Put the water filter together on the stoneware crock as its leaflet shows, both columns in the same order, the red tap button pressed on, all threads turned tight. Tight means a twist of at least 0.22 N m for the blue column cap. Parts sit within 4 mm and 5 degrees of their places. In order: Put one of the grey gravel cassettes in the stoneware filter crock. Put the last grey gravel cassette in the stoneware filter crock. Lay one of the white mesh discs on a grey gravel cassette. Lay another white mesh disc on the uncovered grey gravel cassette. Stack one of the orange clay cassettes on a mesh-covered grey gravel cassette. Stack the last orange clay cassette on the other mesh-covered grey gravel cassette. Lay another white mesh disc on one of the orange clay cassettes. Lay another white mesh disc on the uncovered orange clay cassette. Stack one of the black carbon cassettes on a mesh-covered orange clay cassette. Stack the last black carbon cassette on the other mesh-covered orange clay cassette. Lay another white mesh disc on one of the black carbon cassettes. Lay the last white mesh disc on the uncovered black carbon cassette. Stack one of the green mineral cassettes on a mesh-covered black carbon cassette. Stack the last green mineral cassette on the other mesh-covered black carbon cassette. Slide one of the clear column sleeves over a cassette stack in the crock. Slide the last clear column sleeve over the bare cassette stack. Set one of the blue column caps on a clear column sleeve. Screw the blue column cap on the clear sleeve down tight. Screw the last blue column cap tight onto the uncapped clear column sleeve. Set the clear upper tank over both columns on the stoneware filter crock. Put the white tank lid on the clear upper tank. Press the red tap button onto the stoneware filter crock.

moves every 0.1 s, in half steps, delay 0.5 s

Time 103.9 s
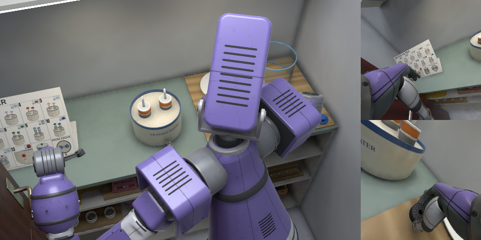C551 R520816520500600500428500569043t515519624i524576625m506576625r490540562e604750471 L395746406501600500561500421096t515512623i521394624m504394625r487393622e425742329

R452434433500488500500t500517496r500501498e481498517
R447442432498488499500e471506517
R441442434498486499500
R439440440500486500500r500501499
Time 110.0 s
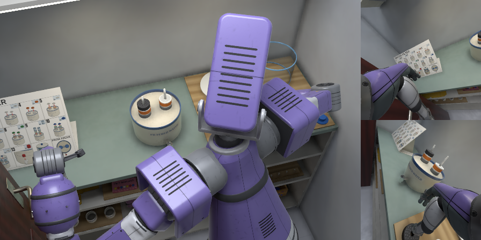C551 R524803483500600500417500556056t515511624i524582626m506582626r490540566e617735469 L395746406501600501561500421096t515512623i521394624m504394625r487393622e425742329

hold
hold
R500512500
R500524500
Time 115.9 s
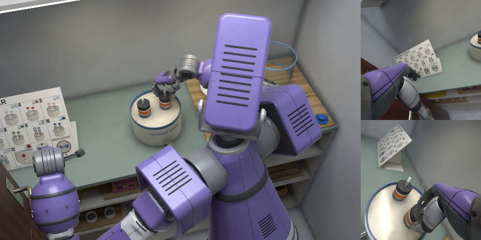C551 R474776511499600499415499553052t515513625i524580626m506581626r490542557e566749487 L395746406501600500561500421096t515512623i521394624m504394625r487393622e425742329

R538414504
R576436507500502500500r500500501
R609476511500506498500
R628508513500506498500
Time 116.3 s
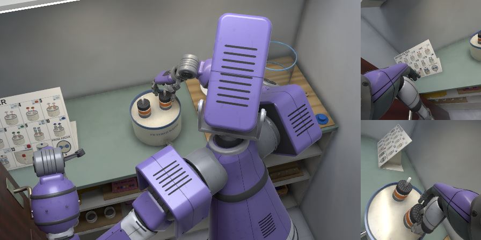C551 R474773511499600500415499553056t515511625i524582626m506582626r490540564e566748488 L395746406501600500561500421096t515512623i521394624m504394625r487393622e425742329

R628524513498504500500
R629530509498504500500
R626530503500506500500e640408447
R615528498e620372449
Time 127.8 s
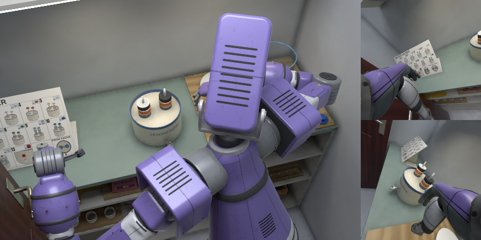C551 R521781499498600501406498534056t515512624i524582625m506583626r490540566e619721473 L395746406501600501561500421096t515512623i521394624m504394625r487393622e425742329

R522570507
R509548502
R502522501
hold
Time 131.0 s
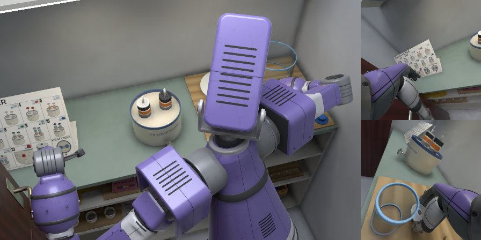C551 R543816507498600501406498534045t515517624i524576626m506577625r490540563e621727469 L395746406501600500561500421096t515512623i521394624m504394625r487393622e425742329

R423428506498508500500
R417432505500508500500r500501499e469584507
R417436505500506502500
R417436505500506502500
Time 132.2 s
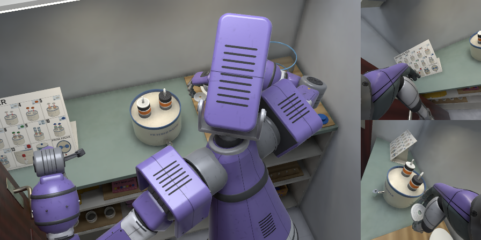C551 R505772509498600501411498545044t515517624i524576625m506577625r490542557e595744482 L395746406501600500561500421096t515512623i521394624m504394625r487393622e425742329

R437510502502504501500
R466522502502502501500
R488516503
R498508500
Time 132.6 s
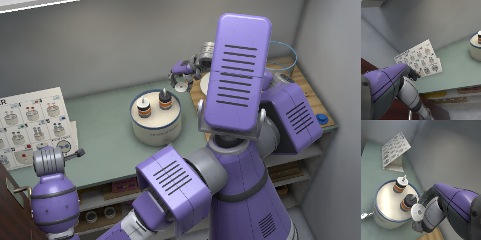C551 R486760510498600501414498551044t515517624i524576625m506577625r490542557e571745489 L395746406501600500561500421096t515512623i521394624m504394625r487393622e425742329

hold
hold
R500506502
R500514502498500500500
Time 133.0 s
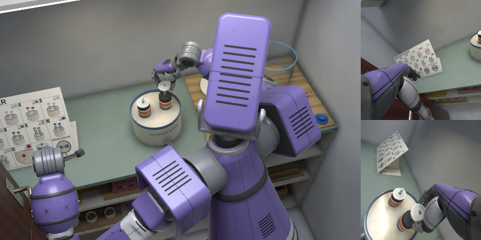C551 R474762511499600501415498553044t515517624i524576625m506577625r490542557e562746489 L395746406501600500561500421096t515512623i521394624m504394625r487393622e425742329

R500518502
R500520500
R500532500
R500540500
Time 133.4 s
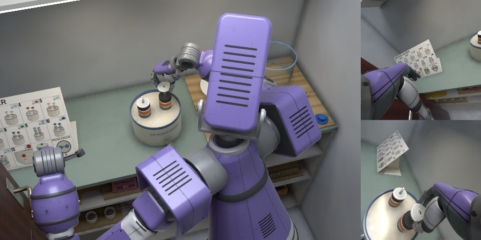C551 R474762511498600501415498553044t515517624i524576625m506577625r490542557e563747489 L395746406501600500561500421096t515512623i521394624m504394625r487393622e425742329

R500536500
R500526500t500506500m500497500
R500516500t500502500i500499500m500499500
Rt500499500i500501500m500501500
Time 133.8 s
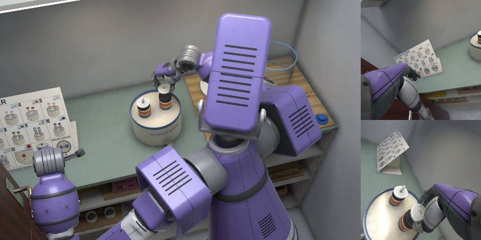C551 R474767511498600501415498553044t515517624i524576625m506577625r490542557e564749487 L395746406501600500561500421096t515512623i521394624m504394625r487393622e425742329

R500502500t500499500i500502500m500501500
Rt500498500i500502500m500502500
Rt500498500i500503500m500503500
Rt500496500i500504500m500504500
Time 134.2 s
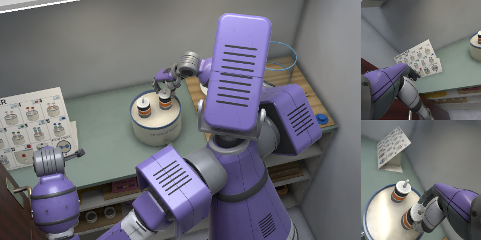C551 R474774511498600501415498553045t515517625i524576625m506577625r490542557e565751486 L395746406501600500561500421096t515512623i521394624m504394625r487393622e425742329

Rt500497500i500504500r500499502
R500498500r500499505
R500482500r500498506
R504462499r500499506
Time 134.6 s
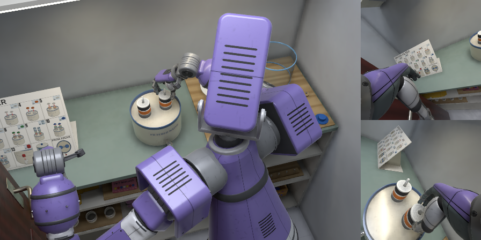C551 R474774511498600501415498553048t515515625i524578625m506579626r490542557e565751486 L395746406501600500561500421096t515512623i521394624m504394625r487393622e425742329

R518434500500506498500
R542420503500512498500r500500503
R579450502500520500500
R612498503500526500500
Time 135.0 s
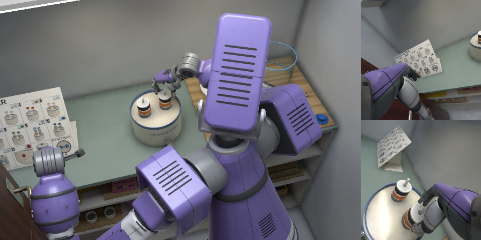C551 R474774511498600500415498553055t515512625i524582625m506582626r490541560e565751486 L395746406501600500561500421096t515512623i521394624m504394625r487393622e425742329

R624534504498530499500
R624546504498530499500e627484464
R625554506500532498500m501500500
R621552507500530498500
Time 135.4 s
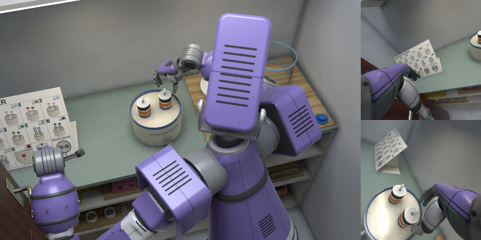C551 R480760512498600501419498558056t515511625i524582625m506582626r490540565e570746489 L395746406501600500561500421096t515512623i521394624m504394625r487393622e425742329

R620552511500530498500
R615548516500530500500
R610548522500528498500e576356480
R602546521500526498500e536310506
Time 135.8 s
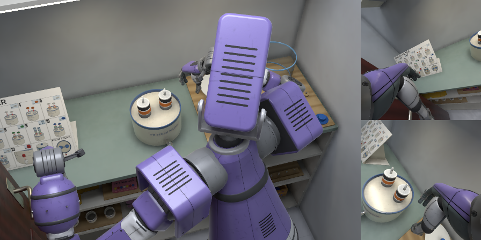C551 R507767512498600501433498575056t515511625i524582625m506582626r490540566e597743481 L395746406501600501561500421096t515512623i521394624m504394625r487393622e425742329

R600546526498526499500
R608548532498530500500
R612548540500530500500
R617550545500532500500
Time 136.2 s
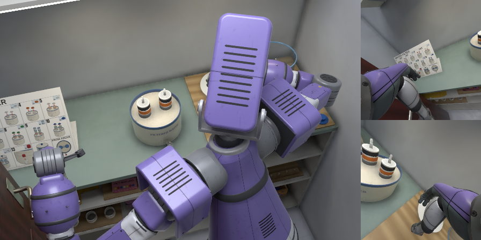C551 R532778515499600501452498588056t515511625i524582625m507582625r490540566e619721473 L395746406501600501561500421096t515512623i521394624m504394625r487393622e425742329

R618552548500532498500
R612550548500530498500
R608550549500530500500
R599546547500528500500
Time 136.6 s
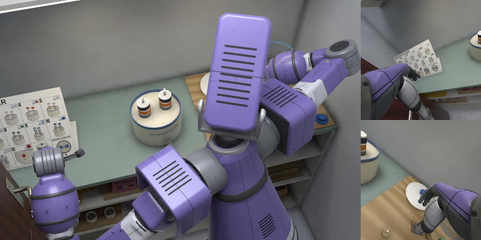C551 R552787521499600500468499595056t515511625i524582625m507582625r490540566e619697475 L395746406501600500561500421096t515512623i521394624m504394625r487393622e425742329

R583538538500524498500
R555526524500516498500
R530514514502508500500
hold
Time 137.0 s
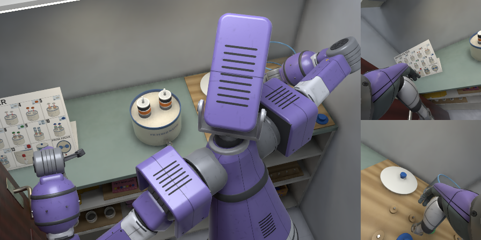C551 R579799532500600500493500600056t515511625i524582625m507582625r490540566e620697473 L395746406501600501561500421096t515512623i521394624m504394625r487393622e425742329

hold
R500500500500502498500
hold
R500502500500500500500
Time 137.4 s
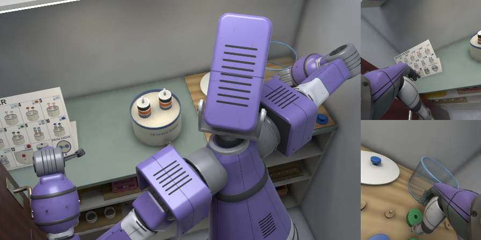C551 R595807539500600499508501600056t515511625i524582625m507582625r490540566e621702473 L395746406501600500561500421096t515512623i521394624m504394625r487393622e425742329

R500506498
R500516498
R500528500
R500536502
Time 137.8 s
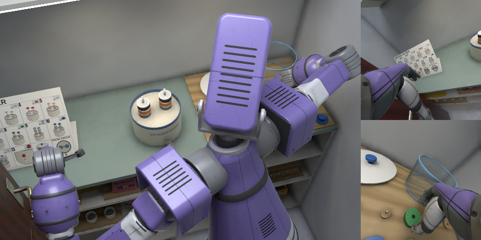C551 R596807539500600500509500600056t515511625i524582625m507582625r490540566e621702473 L395746406501600500561500421096t515512623i521394624m504394625r487393622e425742329

R500536500
R500528500
R500518500t500505500i500494500m500494500
R498510500t500511500i500489500m500488500
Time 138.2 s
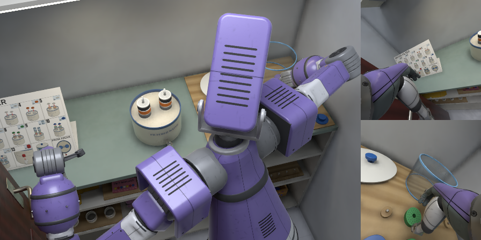C551 R596809539500600500509500600056t515511625i524582625m507582625r490540566e621706473 L395746406501600500561500421096t515512623i521394624m504394625r487393622e425742329

Rt500512500i500488500m500488500
Rt500502500i500499500m500499500
Rt501509498i499499499m499499498r500500498
Rt502516497i499496499m499496498r500500497
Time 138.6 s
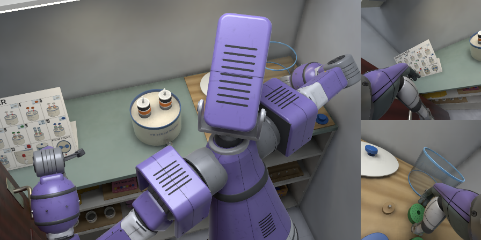C551 R596816539500600500509500600055t515511625i524582625m507582625r490540566e621713472 L395746406501600500561500421096t515512623i521394624m504394625r487393622e425742329

Rt502518497i499493499m499493498
R502492500t501517497i499489498m500490497r500500497
R500476500r500500497
R491450496500498500500
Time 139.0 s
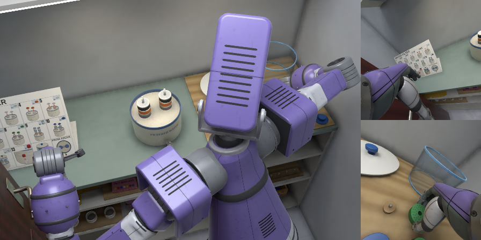C551 R595817539500600500509500600045t514515625i524575626m507575626r490540566e621713472 L395746406501600500561500421096t515512623i521394624m504394625r487393622e425742329

R477422489500494500500t501517497r500500497
R449414477500486500500
R419430461498478500500m500491498r500501497
R398444452498474500500e488454503
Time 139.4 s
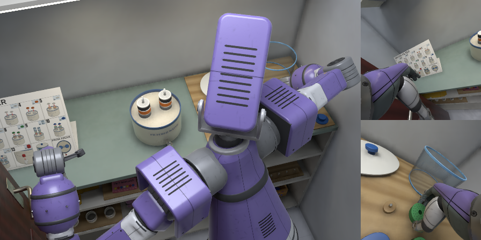C551 R596816539500600500509500600043t515518624i524576625m506576625r490540562e621711473 L395746406501600500561500421096t515512623i521394624m504394625r487393622e425742329

R390452450500470500500e489468505
R390456450500470500500r500501499
R387456448498470500500
R388456450498470500500
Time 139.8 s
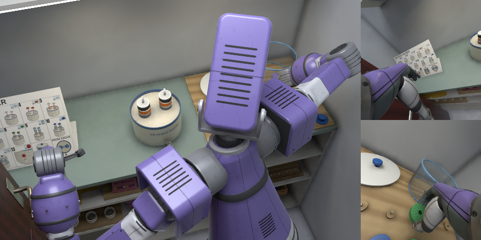C551 R588800536500600501502499600043t515517624i524576625m506575625r490540559e620695473 L395746406501600500561500421096t515512623i521394624m504394625r487393622e425742329

R387458455499470502500r499501499e493530514
R399462462499474502500e504560509
R433472477500482500500e500546508 Le500502500
R452480487500486500500e480492521
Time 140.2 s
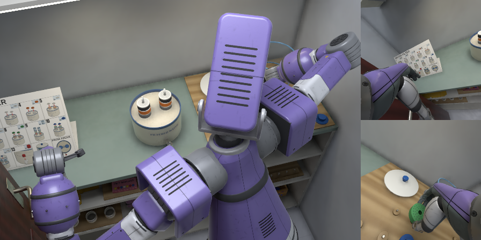C551 R564790525501600501480499598043t515517624i524575625m507575625r490542557e618691474 L395746406501600500561500421096t515512623i521394624m504394625r487393622e425742329

R454482488500488502500e458458532
R451484485500488502500
R441476485500484502500
R417472478498478500500
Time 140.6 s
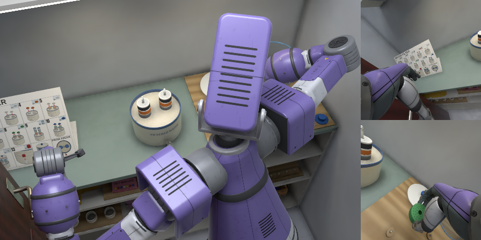C551 R544782516500600500463500593043t515517624i524575625m507575625r490543556e618698476 L395746406501600500561500421096t515512623i521394624m504394625r487393622e425742329

R389458474498472500500
R381456474500472500500
R380456479500472502500
R379454483500470502500
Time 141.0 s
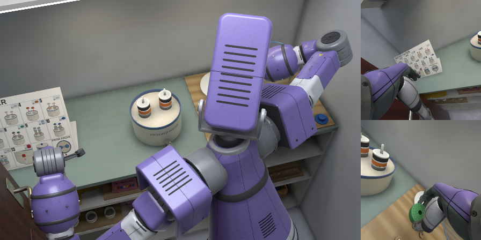C551 R532777513500600501453500588043t515517624i524575625m507575625r489543556e608690483 L395746406501600500561500421096t515512623i521394624m504394625r487393622e425742329

R382454488500470500500e414474510
R380454489500470500500e429506514
R378458489499470502500e435528521
R381462491500470502500e432536518 Le500500500
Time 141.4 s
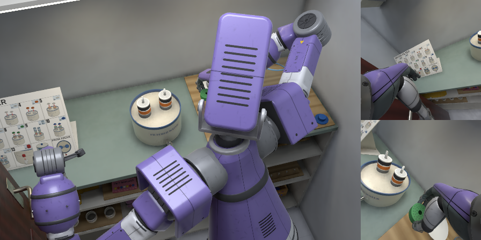C551 R509769507501600500436500577043t515517624i524575625m507575625r489543556e584677491 L395746406501600500561500421096t515512623i521394624m504394625r487393622e425742329

R385470492500470502500e429538514
R401498490500472502500e429548512
R416514491500474502500e449580518
R441522495500480502500e470598519
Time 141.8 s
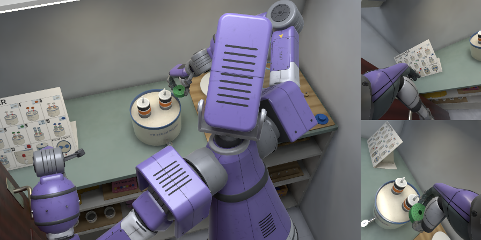C551 R486760504501600500422501563043t515517624i524575625m507575625r489543556e570674492 L395746406501600500561500421096t515512623i521394624m504394625r487393622e425742329

R474528502500488502500t500518497m499491498e489588515
R491518504e499554506
hold
hold
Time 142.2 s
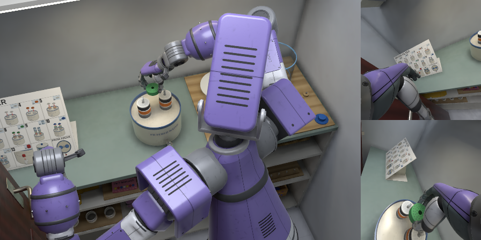C551 R459755501501600500409501542043t515517624i524575625m507575625r489543556e551688497 L395746406501600500561500421096t515512623i521394624m504394625r487393622e425742329

hold
hold
hold
R502486501e502482500
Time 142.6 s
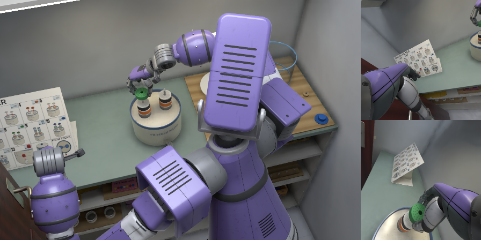C551 R453760501500600500406500534043t514517624i524575625m506575625r489543556e550700498 L395746406500600501561500421096t515512623i521394624m504394625r487393622e425742329

R511472504500502500500e510462498
R537470518500510500500e530452497
R565482532500518500500e557462499
R581504539498522500500e568480501
